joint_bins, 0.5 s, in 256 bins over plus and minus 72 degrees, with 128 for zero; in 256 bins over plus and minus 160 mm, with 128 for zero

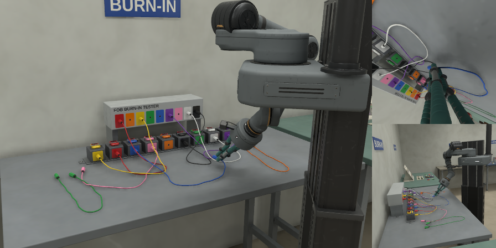R joints 36 102 100 119 -48 -60 53, 238 -327 42, 57 -44 -70, -56 42 -71, 7. Torso joints 941. Base. Camera 113 973 526, 19 -95 -26, -98 -20 0

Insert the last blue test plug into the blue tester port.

105 112 103 156 161 99 151 1 128 128 128 128
